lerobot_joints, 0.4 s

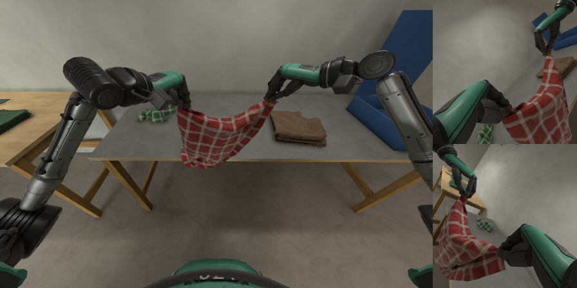R joints 41 48 -15 110 82 -63 -15, 526 -170 362, 31 35 -88, 59 65 47, 0, tips 19 44 125, 22 54 127, 5 44 124, -12 47 122, -28 49 109. L joints 39 37 -23 132 39 -76 24, 483 89 362, 41 -21 -89, -79 41 -47, 0, tips 13 -45 124, 22 -49 125, 4 -49 126, -12 -47 122, -28 -49 110. Torso joints 319. Base. Head 0 42. Camera 103 -2 578, 71 0 -71, 0 -100 0
{"right_j1.pos": 41.0, "right_j2.pos": 48.1, "right_j3.pos": -15.2, "right_j4.pos": 109.9, "right_j5.pos": 81.7, "right_j6.pos": -63.2, "right_j7.pos": -15.0, "right_grip.pos": 0, "right_thumb_x.pos": 19.1, "right_thumb_y.pos": 44.1, "right_thumb_z.pos": 124.6, "right_index_x.pos": 21.7, "right_index_y.pos": 53.7, "right_index_z.pos": 126.6, "right_middle_x.pos": 5.3, "right_middle_y.pos": 43.9, "right_middle_z.pos": 123.5, "right_ring_x.pos": -12.4, "right_ring_y.pos": 46.9, "right_ring_z.pos": 121.7, "right_little_x.pos": -27.9, "right_little_y.pos": 49.2, "right_little_z.pos": 109.2, "left_j1.pos": 39.4, "left_j2.pos": 36.9, "left_j3.pos": -22.7, "left_j4.pos": 131.7, "left_j5.pos": 38.9, "left_j6.pos": -76.2, "left_j7.pos": 24.4, "left_grip.pos": 0, "left_thumb_x.pos": 12.9, "left_thumb_y.pos": -44.6, "left_thumb_z.pos": 123.8, "left_index_x.pos": 21.5, "left_index_y.pos": -48.6, "left_index_z.pos": 125.1, "left_middle_x.pos": 3.5, "left_middle_y.pos": -48.7, "left_middle_z.pos": 126.1, "left_ring_x.pos": -12.3, "left_ring_y.pos": -47.0, "left_ring_z.pos": 121.7, "left_little_x.pos": -27.8, "left_little_y.pos": -48.9, "left_little_z.pos": 109.5, "t1.pos": 318.8, "forward.pos": 0.0, "left.pos": 0.0, "turn_left.pos": 0.0, "pan.pos": 0.1, "tilt.pos": 42.0}

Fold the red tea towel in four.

{"right_j1.pos": 40.9, "right_j2.pos": 48.3, "right_j3.pos": -15.1, "right_j4.pos": 110.0, "right_j5.pos": 81.8, "right_j6.pos": -63.2, "right_j7.pos": -14.9, "right_grip.pos": 0, "right_thumb_x.pos": 20.1, "right_thumb_y.pos": 81.5, "right_thumb_z.pos": 101.7, "right_index_x.pos": 18.2, "right_index_y.pos": 26.2, "right_index_z.pos": 113.5, "right_middle_x.pos": 4.9, "right_middle_y.pos": 36.9, "right_middle_z.pos": 119.1, "right_ring_x.pos": -12.4, "right_ring_y.pos": 46.8, "right_ring_z.pos": 121.7, "right_little_x.pos": -27.7, "right_little_y.pos": 50.0, "right_little_z.pos": 109.2, "left_j1.pos": 39.5, "left_j2.pos": 36.9, "left_j3.pos": -22.7, "left_j4.pos": 131.8, "left_j5.pos": 39.0, "left_j6.pos": -76.2, "left_j7.pos": 24.5, "left_grip.pos": 0, "left_thumb_x.pos": 20.4, "left_thumb_y.pos": -81.7, "left_thumb_z.pos": 101.7, "left_index_x.pos": 18.5, "left_index_y.pos": -27.8, "left_index_z.pos": 114.1, "left_middle_x.pos": 5.3, "left_middle_y.pos": -35.3, "left_middle_z.pos": 118.4, "left_ring_x.pos": -12.1, "left_ring_y.pos": -46.8, "left_ring_z.pos": 121.6, "left_little_x.pos": -27.7, "left_little_y.pos": -49.3, "left_little_z.pos": 109.5, "t1.pos": 318.8, "forward.pos": 1.4, "left.pos": 0.4, "turn_left.pos": 0.1, "pan.pos": -0.1, "tilt.pos": 42.0}
